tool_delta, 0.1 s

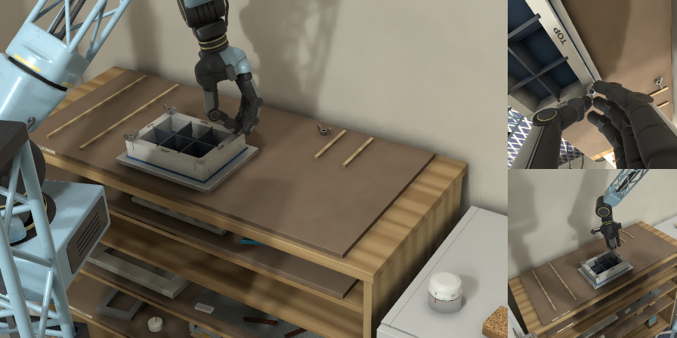R -90 905 1597, 21 98 -6, 89 -16 42, 0, tips 0 -12 176, 30 10 178, 0 10 179, -30 2 177. Camera 1010, -3 54 84, 100 6 0

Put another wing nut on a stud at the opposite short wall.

R500500503500500500500t500503499i500499500m500494498r500500500
